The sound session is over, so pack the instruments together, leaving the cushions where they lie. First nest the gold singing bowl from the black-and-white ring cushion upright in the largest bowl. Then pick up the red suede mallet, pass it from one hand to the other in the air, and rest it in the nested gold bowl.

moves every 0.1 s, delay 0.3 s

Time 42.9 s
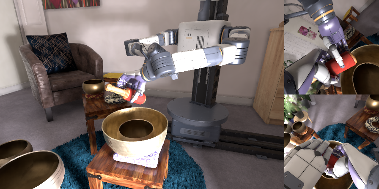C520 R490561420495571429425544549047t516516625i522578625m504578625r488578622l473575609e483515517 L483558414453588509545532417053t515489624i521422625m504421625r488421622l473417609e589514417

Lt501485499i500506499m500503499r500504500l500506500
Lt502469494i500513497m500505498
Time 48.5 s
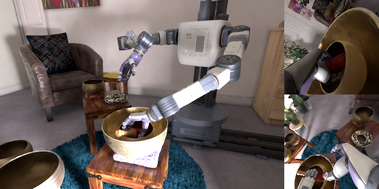C520 R478548455495571429425544549076t515501624i521592625m504593625r487593622l473591609e468510551 L488603407464593489571520432045t515484624i521424625m504425625r488432622l473429609e589533423

Lt500502500i500498500m500498500r500498500l500498500
Lt500503500i500496500m500496500r500495500l500495500
Lt500509500i500490500m500490500r500484500l500485500
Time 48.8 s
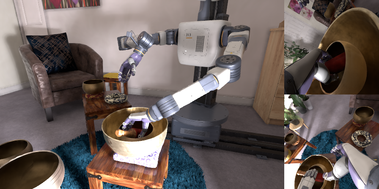C520 R478548455495571429425544549076t515501624i521592625m504593625r487593622l473591609e468510551 L488603407464593489571520432047t515486624i521423625m504424625r488432622l473429609e589533423

Lt500511500i500488500m500489500r500483500l500483500
Lt500506500i500494500m500493500
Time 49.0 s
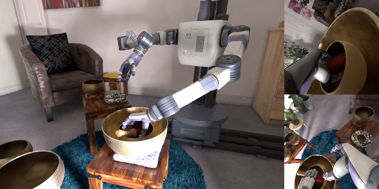C520 R478548455495571429425544549076t515501624i521592625m504593625r487593622l473591609e468510551 L488603407464593489571520432051t516488624i521421625m504422626r488429622l473427609e589533423

Lt499500500m500498500
L502495500t500497500
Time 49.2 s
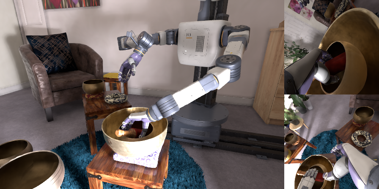C520 R478548455495571429425544549076t515501624i521592625m504593625r487593622l473591609e468510551 L488603407464593489571520432066t515495624i521413626m504414626r488417622l473414610e589533423

L506485501t500498500i500501500
L509474502
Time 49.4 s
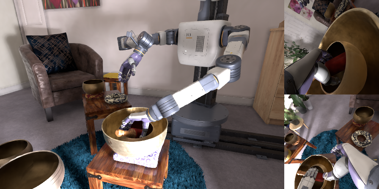C520 R478548455495571429425544549076t515501624i521592625m504593625r487593622l473591609e468510551 L488603407464593489571520432069t515496624i521412626m504412626r488413622l473410609e589533423

L512467504
L513460504
